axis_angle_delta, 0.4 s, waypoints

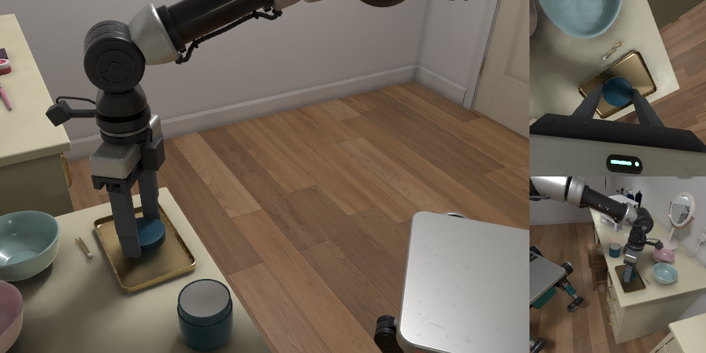R 668 227 30, 0 0 -100, 11 -99 0, 68. Camera 318 754 543, 24 -79 -56, -96 -30 1

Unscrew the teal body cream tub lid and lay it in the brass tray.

position: 0.0 0.0 -1.4; rotation: 0.17 -0.99 -0.01 0.3; gripper: 5.8
